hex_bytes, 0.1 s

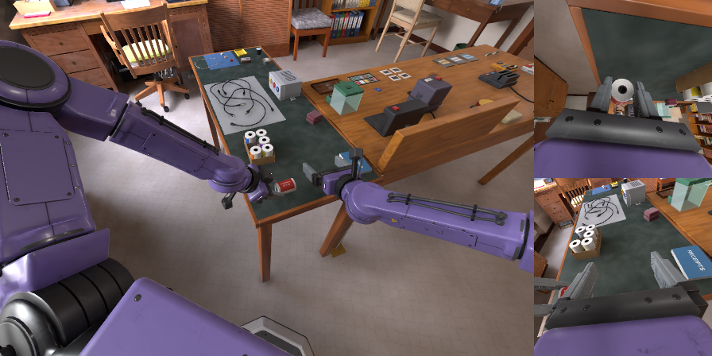R 166 492 448, -26 37 89, 96 0 28, 94. L 24 549 397, 56 76 33, -37 -13 92, 39. Camera 604, 0 78 63, 100 0 0

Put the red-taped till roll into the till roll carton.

8008008008008008000007D28AE79E7BB826989B68
